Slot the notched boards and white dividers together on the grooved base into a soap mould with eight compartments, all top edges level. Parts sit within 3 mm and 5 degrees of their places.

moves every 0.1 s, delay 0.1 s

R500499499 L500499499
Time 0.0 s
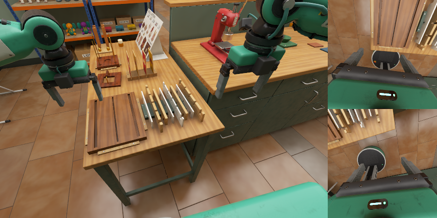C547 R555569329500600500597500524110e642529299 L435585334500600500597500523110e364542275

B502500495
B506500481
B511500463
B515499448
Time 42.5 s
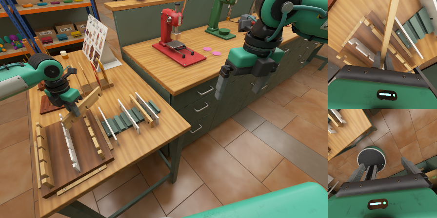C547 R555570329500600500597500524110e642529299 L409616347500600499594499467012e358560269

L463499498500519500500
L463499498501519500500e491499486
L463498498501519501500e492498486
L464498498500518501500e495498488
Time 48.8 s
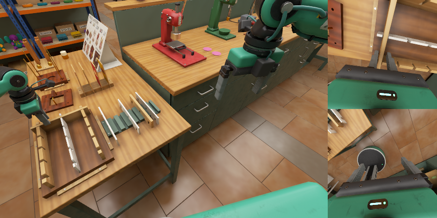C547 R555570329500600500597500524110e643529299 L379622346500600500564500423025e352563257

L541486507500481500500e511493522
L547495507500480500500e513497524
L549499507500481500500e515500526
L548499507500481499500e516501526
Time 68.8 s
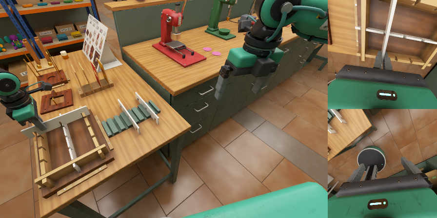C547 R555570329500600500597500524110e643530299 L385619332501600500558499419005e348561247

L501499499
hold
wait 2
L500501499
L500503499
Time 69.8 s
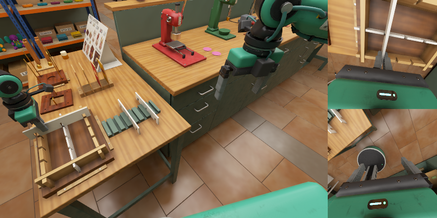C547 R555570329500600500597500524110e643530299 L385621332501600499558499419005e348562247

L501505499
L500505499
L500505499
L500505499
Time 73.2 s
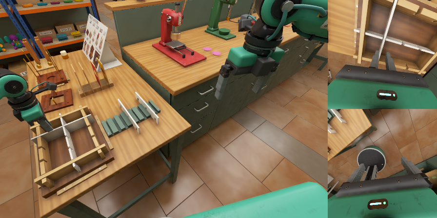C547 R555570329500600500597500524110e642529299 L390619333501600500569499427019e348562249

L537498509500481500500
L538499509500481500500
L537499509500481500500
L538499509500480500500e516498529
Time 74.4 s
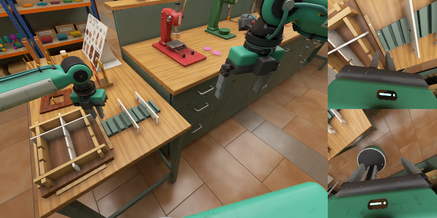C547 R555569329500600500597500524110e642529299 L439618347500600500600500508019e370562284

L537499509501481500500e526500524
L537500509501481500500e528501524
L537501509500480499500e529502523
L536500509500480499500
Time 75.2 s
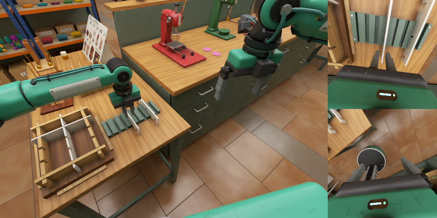C547 R555571328500600500597500524110e642530299 L466624354500600500583500556019e389565300

L500536499500499499500e503519500
L499525499e502512500
L499514498
L500505498501500500500
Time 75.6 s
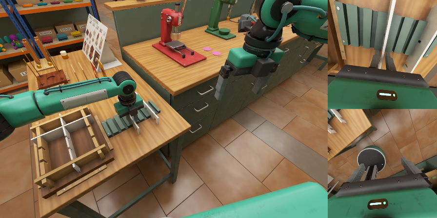C547 R555570328500600500597500524110e642529299 L466637355500600499581500558019e391572300

hold
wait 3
L499499499
L498499499
hold
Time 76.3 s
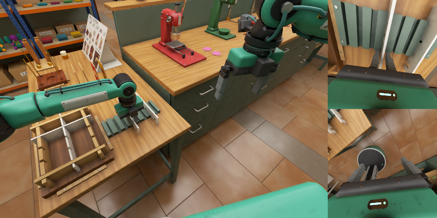C547 R555570328500600500597500524110e642529299 L466638354500600500581500558019e391572300

hold
hold
L499499499500500500481
hold
hold
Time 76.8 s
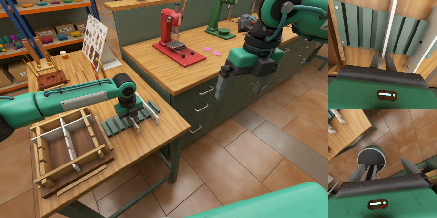C547 R555570328500600500597500524110e642529299 L466638355500600500581500558006e391572300

hold
L500493499
L500483499
L500470499
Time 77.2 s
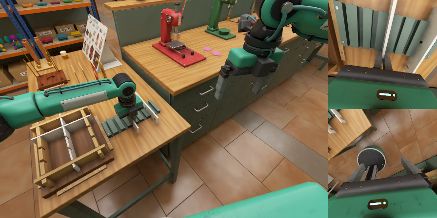C547 R555570328500600500597500524110e642529299 L466636354500600500581500558005e391571300

L499458499500502500500
L495456497500507500500e495475499
L488464493500513500500e490481495
L480476490500517500500e482488489
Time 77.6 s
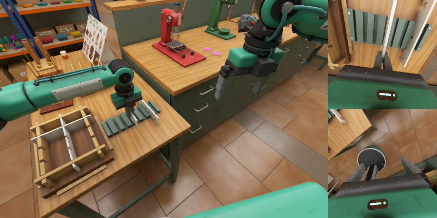C547 R555570328500600500597500524110e642529299 L465622354500600500584500555005e390564300

L473488487500518500500
L468495485500519500500
L467497484500519500500
L468499483500519500500
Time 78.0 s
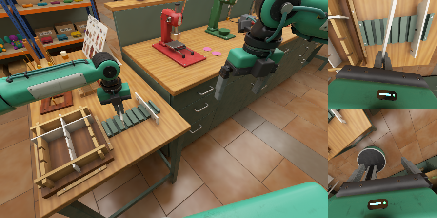C547 R555571328500600500597500524110e642530299 L455616349501600501595499531005e380561294

L468500483500518500500
L468499484500518500500
L467499484500519501500e477497477
L468499484500519501500
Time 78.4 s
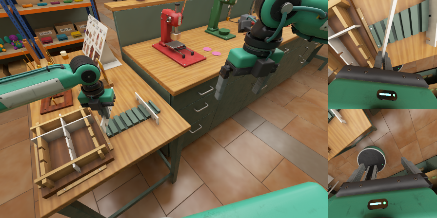C547 R555571328500600500597500524110e642530299 L442616343501600501600499504005e370562284

L468499484500518500500
L468498485500518500500
L468500484500519500500
L468499484500519500500
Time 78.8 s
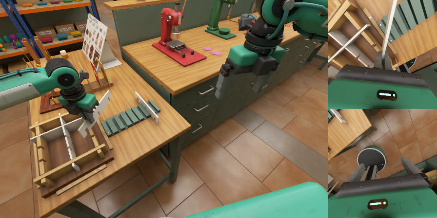C547 R555569329500600500597500524110e642529299 L429615336501600500597499477005e361560272

L467499484500519500500
L468499484500518501500e484497472
L468500484500518501500e486496473
L468499484500519500500
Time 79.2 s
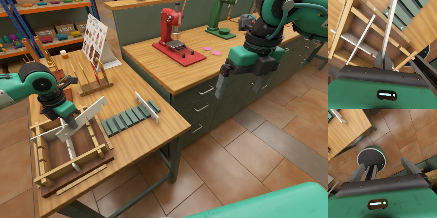C547 R555570329500600500597500524110e642529299 L416615330501600500587499451005e353561260

L468499484500519500500
L470499485500518500500
L472500486500517500500
L477501488500514500500
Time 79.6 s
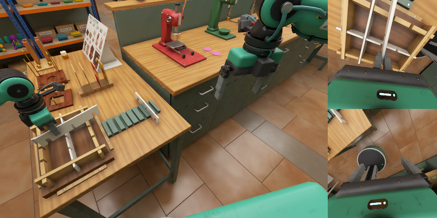C547 R555570329500600500597500524110e642530299 L402615323501600500571499430005e348561248

L483502491500510501500
L490503494500506501500
L496504497
L499504499
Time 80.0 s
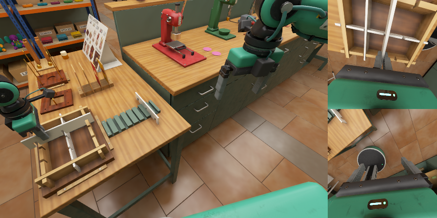C547 R555570329500600500597500524110e643529299 L395617320501600500559500419005e346562241

L500503500
L501501499
hold
hold
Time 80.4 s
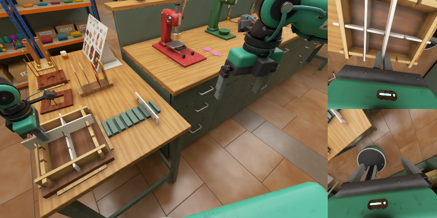C547 R555570329500600500597500524110e642529299 L394618319501600500559500419005e346562240

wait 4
L501499499
hold
hold
hold
L500500499
L500502500
L500503500
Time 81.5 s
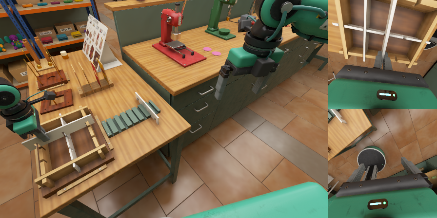C547 R555570329500600500597500524110e642529299 L395619320501600500559500419005e346562240

L501504499
L501505499
L500505499
L500505499
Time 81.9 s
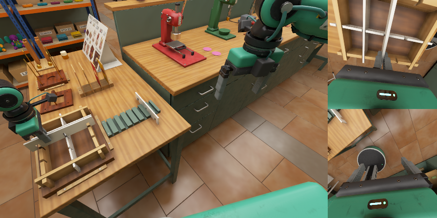C547 R555570329500600500597500524110e642529299 L395621320501600500559499419005e346563241

L500504499
L500504499
L500505499
L501505499
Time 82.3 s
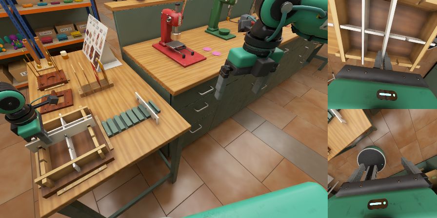C547 R555570329500600500597500524110e642529299 L395624319501600500559500419005e346564240

L501505499
L500504499
L500505499
L500505499
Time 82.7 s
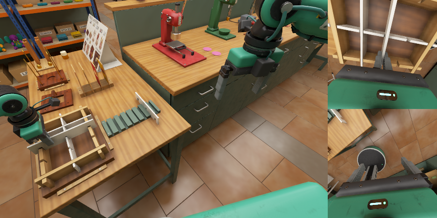C547 R555570329500600500597500524110e642529299 L395626319501600500559499419005e346565240

L500505500500501500500
L500504500
L501504499e500499501
L501505498e500498501
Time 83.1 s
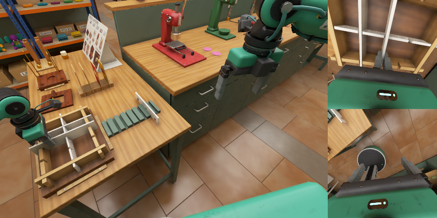C547 R555570329500600500597500524110e642530299 L395628320501600500558499419005e346565241

L501505499
L500505499
L500504499
L500505499
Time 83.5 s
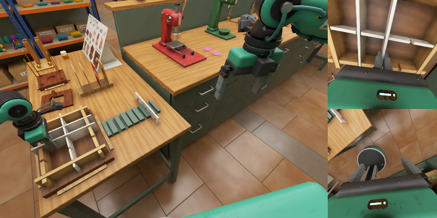C547 R555570329500600500597500524110e642529299 L395631319501600500558499419005e346565241

L501505499
L501503499
L500501499
L500500499500500500500
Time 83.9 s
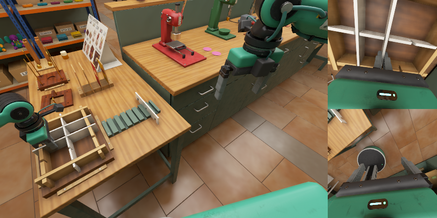C547 R555570329500600500597500524110e642529299 L395633320501600500558499419005e346566241

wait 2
L500500499500500500514
hold
L500499499
hold
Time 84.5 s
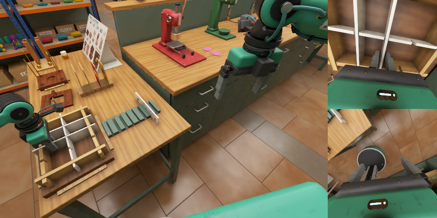C547 R555570329500600500597500524110e642529299 L395633319501600500558499419019e346566241

hold
L501497500
L500489500
L500477499
L506470501500496500500
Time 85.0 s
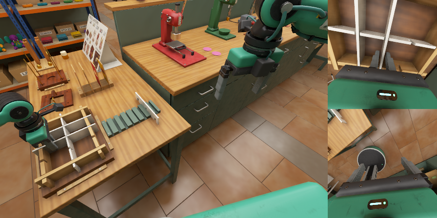C547 R555570329500600500597500524110e642529299 L395631320501600500558499419019e346566241

L517469508500489500500
L528476514500484500500
L537487519500481500500e514497538
L541496521500481500500e518498543
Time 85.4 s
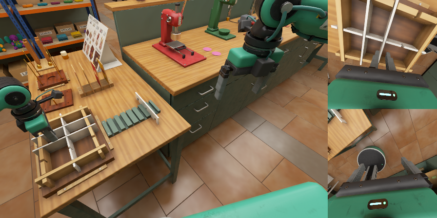C547 R555570329500600500597500524110e642529299 L403619324501600500571499430019e349563251

L543499521500480500500e520500543
L543499521500480500500e523501543
L543499521500481500500e524500541
L542499521500481500500
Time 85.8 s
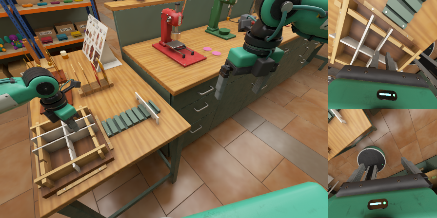C547 R555570329500600500597500524110e642530299 L420619333501600499588499453019e358562268

L542499521501480500500
L542499521501480500500
L542500520501481499500
L542499521500481499500
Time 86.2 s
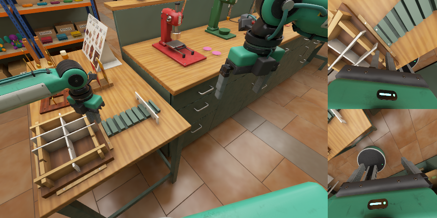C547 R555570329500600500597500524110e642529299 L436618342500600500597500476019e366562280

L542499521500481500500e535499532
L542499521501481500500e535498529
L542499521501480500500e536499527
L541499521500480500500
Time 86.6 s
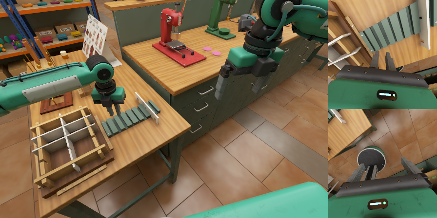C547 R555570329500600500597500524110e642529299 L453619351500600500600500504019e380563294

L541499521500481500500
L541499520501481499500
L541499520501481499500
L540503520501481500500e544502518
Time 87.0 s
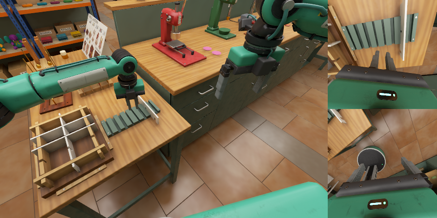C547 R555570328500600500597500524110e642529299 L473618362501600499593500536019e401563306

L538510519501481500500e544504516
L528522514501485500500e532511509
L512536506501492500500e518521504
L501539500501497500500e505521499
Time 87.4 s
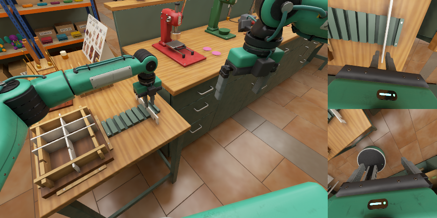C547 R555570328500600500597500524110e642529299 L486623369500600500583500556019e413566311

L498533498e503518499
L499519499
L500509499
hold
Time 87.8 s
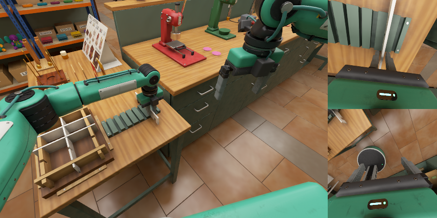C547 R555570328500600500597500524110e642529299 L487637370500600500581500558019e415573310

L499499499
hold
hold
hold
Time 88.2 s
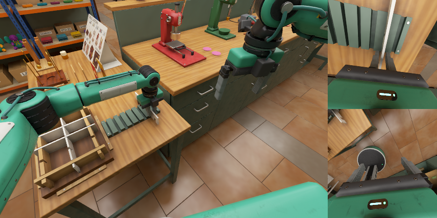C547 R555570328500600500597500524110e642529299 L487638370500600500581500558019e415573310

hold
hold
L498499499
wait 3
L500499498500500500481
hold
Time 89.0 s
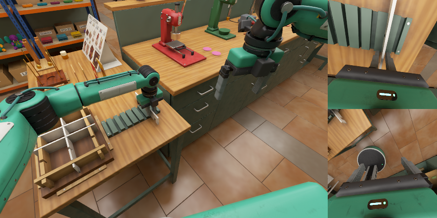C547 R555570328500600500597500524110e642529299 L486638370500600500581500558019e415573310

hold
hold
L499493499
L499482499
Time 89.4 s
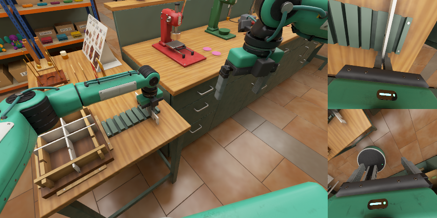C547 R555570328500600500597500524110e642529299 L486638369500600500581500558005e415573310

L499468499
L499456499500502500500
L494455495500507500500e492476499
L484463487500513500500e482479496
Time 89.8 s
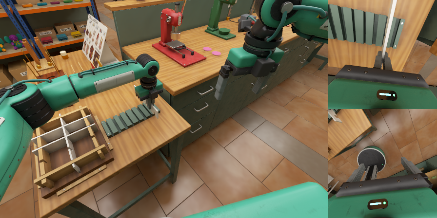C547 R555570328500600500597500524110e642529299 L486622369500600500584500554005e413565310

L473477480500517500500e469488490
L466488475500518499500e462495486
L463496473499519500500
L463499472499519500500
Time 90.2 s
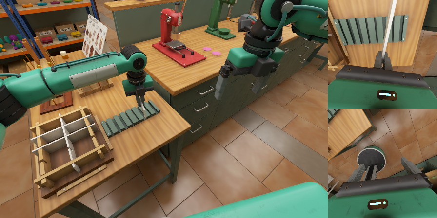C547 R555570328500600500597500524110e642529299 L473615360501600501595499531005e398561304

L463500472500519500500
L463500472500519500500
L462499472500519500500
L462499472499518500500
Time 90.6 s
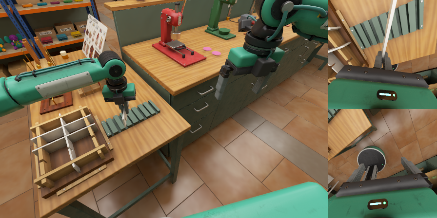C547 R555570328500600500597500524110e642529299 L458615348501600501600499503005e381562294

L463500472499518500500e466498472
L463500472500519501500
L463499472500519501500
L463498473500518500500
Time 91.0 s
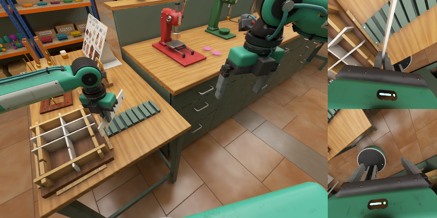C547 R555570328500600500597500524110e642529299 L443615336501600500597499476005e368561281

L463499473500518500500
L462499472500519500500
L463499472500519500500e474497461
L463499472500519500500
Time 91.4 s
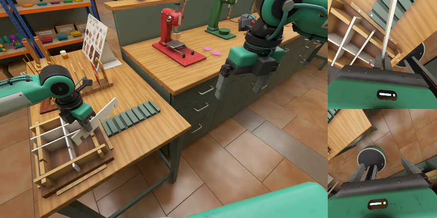C547 R555570329500600500597500524110e642529299 L430615326501600500589499454005e359562270

L463499472500518500500
L463500472500518500500
L465500474500518500500
L468500476500517501500
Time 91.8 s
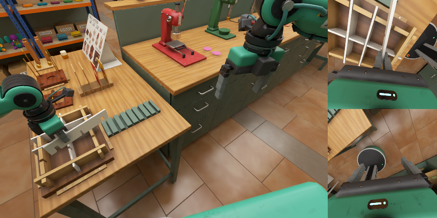C547 R555570329500600500597500524110e642529299 L414615315502600500573499432005e349561251

L473500479500514501500
L480501485500510500500
L488503491500506500500
L495505496500503500500
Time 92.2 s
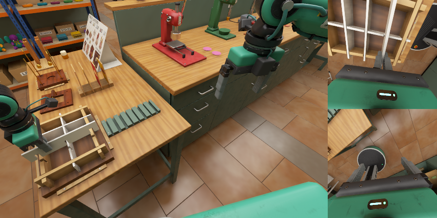C547 R555570329500600500597500524110e642529299 L404616307502600500559499419005e345562235

L499505499
L501503499
hold
hold
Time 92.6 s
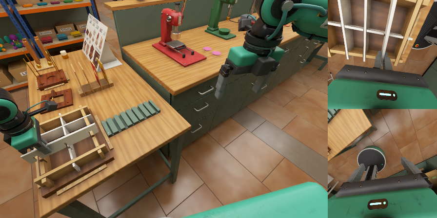C547 R555570329500600500597500524110e642529299 L404618307502600500558499419005e345562235

hold
hold
hold
L501499500
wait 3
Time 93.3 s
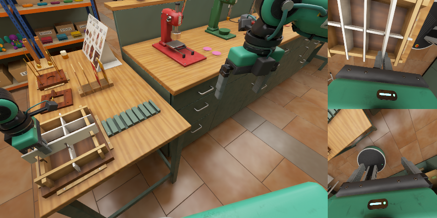C547 R555570329500600500597500524110e642529299 L404618307502600500558499419005e345562235

L501500499
L500502499
L500504499
L500505499
L500505499e501499502
